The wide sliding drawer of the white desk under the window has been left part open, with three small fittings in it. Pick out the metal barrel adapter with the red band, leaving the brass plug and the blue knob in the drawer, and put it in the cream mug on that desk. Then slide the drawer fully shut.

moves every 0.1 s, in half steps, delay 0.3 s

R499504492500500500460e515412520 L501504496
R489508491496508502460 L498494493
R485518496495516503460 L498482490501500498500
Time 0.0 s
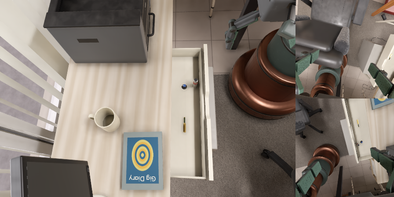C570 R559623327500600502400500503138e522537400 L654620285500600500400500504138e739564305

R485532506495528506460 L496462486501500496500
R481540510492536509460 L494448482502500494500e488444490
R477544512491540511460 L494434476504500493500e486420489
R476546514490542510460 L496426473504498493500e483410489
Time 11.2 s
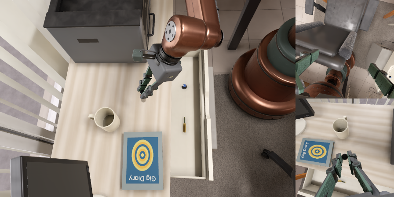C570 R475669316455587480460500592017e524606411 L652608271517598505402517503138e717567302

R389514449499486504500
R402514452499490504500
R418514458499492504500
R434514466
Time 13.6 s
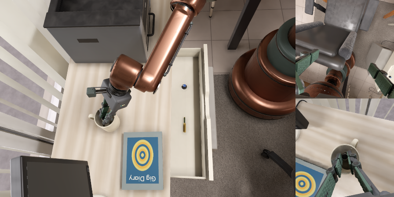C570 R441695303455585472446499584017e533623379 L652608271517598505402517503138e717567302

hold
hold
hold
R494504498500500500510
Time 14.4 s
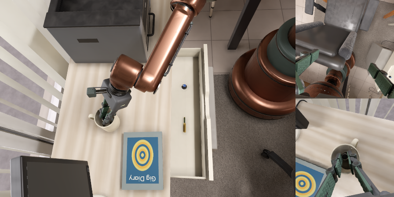C570 R441695303455585472446499584024e532623379 L652608271517598505402517503138e717567302

hold
hold
R503476500e472470568
R513446503
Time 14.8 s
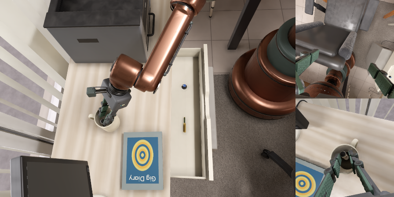C570 R441695303455585472446499584026e532623379 L652608271517598505402517503138e717567302

R536418507500502500500
R562416507500504500500
R592438501500508503500
R618466496500510503500
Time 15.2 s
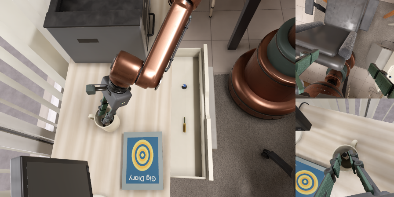C570 R443689303455585472446499584026e530620383 L652608271518598505402517503138e717567302

R632494498499512504500
R635506506499514504500
R634518517499516504500e502506579
R630526528499516504500e506512575 L497502495500500500500
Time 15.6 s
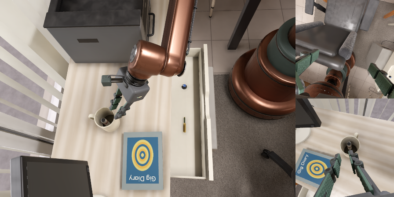C570 R462678304451583474451498587026e526615399 L652608271518598505402517503138e717567303

R628534536499516504500e508518572
R626538542499516504500e513526568
R626540545499518504500e517534561
R625540544499518504500e521540553
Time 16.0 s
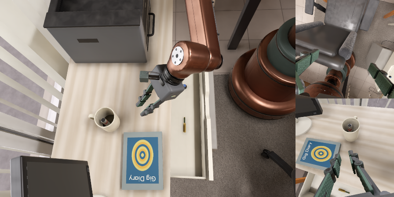C570 R482680307447582478458498591026e527618404 L652608271518598505402517503138e717567303

R625540544499518504500e525546544
R626540545499516504500e529550540
R626540545499518504500e534554534
R626540545501518506500e540560528
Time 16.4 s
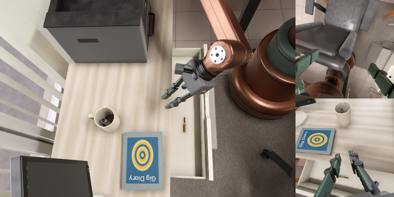C570 R504686315442580482468498595026e530625410 L652608271518598505402518503138e717567303

R626540545499518507500e545564521
R625540544499516507500e549566520
R623546542498518506500e556568518
R616556542499518504500e563568515
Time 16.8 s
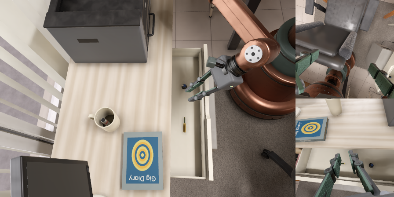C570 R526692323438577487477498597026e537636411 L652608271518598505402518503138e717567303

R603576539501520506500e567568516
R581598534501520506500e566560518
R551618524499518507500e557550522
R524626515498516506500e546536523
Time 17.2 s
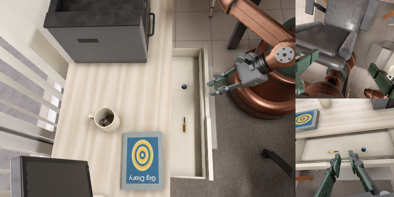C570 R547699331434575493488498599026e547650409 L652608271518598505402518503138e717567303

R502622507499514504500e535526521
R492608504499512504500e524516518
R489590501499508502500 L497502495
R490570500499506502500
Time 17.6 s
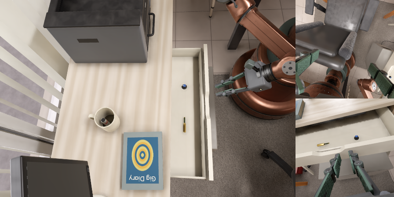C570 R555719335430572500499499600026e559660408 L652608271518598505402518503138e717567303

R493544499
hold
hold
hold
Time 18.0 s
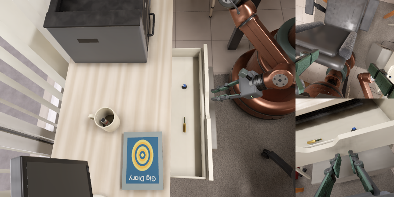C570 R554733336429570504504499600026e564664406 L652608271518598505402517503138e717567303

hold
R490504500
R480504499
R472504500
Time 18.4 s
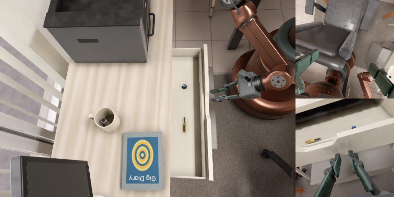C570 R553735336429570504505499600026e565664406 L652608271518598505402518503138e717567303

R467504499
R462504499
R449504499e464474530
R433504499
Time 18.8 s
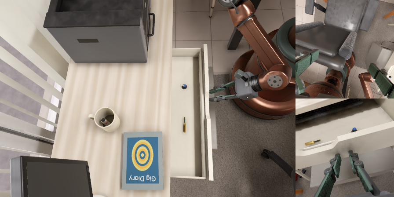C570 R550735336429571504505499600026e564664407 L652608271518598505402518503138e717567303

R425504500
R419502500
R419502500
R418502499e459462531
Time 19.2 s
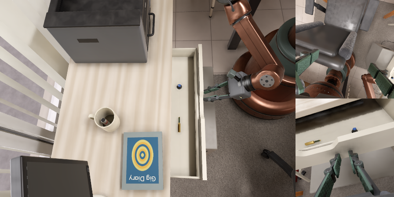C570 R543735336430571504505499600026e560661408 L652608271518598505402517503138e717567303

R419502500e459462528
R416502501e460462529
R419502500e464464530
R425502500e469466529
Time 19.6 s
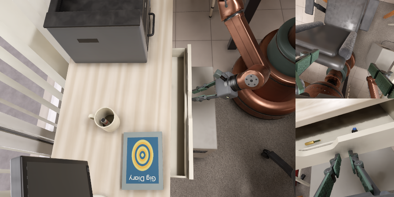C570 R530735337430571504504499600026e555657409 L652608271518598505402517503138e717567303

R435502500
R446502499
R457502498
hold
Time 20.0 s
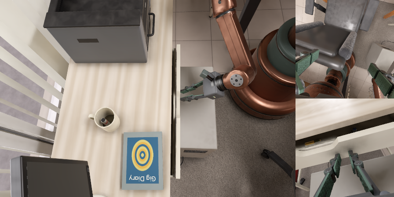C570 R517735338430571504505499600025e550652410 L652608271518598505402517503138e717567303

R483502499
hold
hold
R491502498
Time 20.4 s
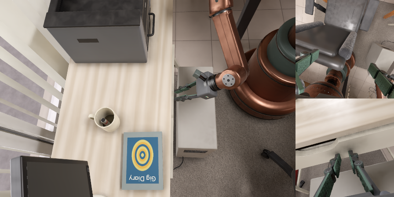C570 R513735338430571504505499600026e548651410 L652608271518598505402517503138e717567303

R490502497
R488502498
R488502498
R488502498
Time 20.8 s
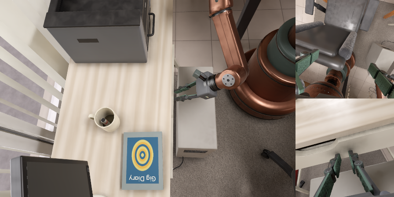C570 R513735338430571504504499600025e548651410 L652608271518598505402517503138e717567303

R487502497
R487502497
R487502497
R488502498
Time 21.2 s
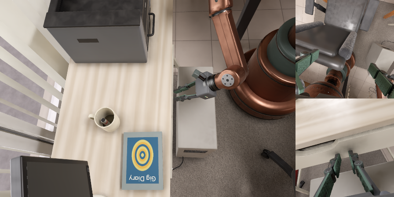C570 R512735338430571504504499600025e548651410 L652608271518598505402517503138e717567303

R488502498
R488502498
R487502497
R487502497
